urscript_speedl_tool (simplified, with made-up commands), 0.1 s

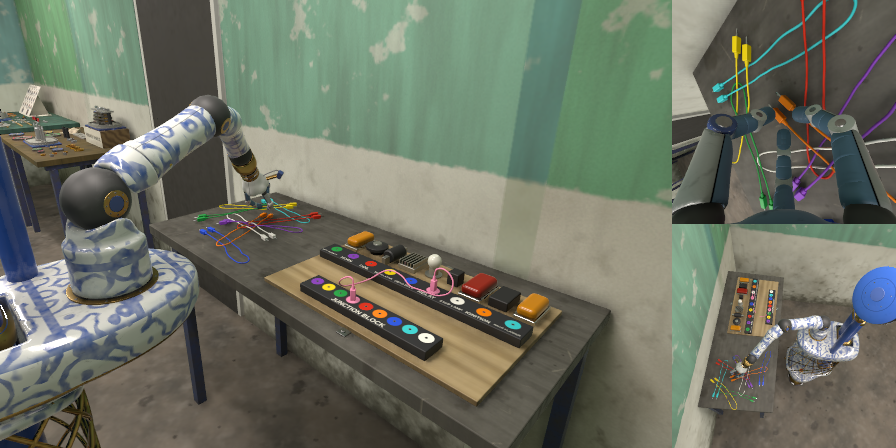R -248 492 1439, 19 83 52, -27 56 -78, 24, tips 0 -20 146, 17 10 146, -17 10 146. Base. Camera 558, 0 37 93, 100 -1 0

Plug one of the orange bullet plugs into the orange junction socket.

speedl(in_tool([0.001, -0.005, 0.001, 0.01, 0.04, -0.06]), a=5)
rq_move(213)
set_thumb([0.000, 0.000, 0.000])
set_index([0.000, 0.000, 0.000])
set_middle([0.000, 0.000, 0.000])
set_base([0.000, 0.000, 0.00])
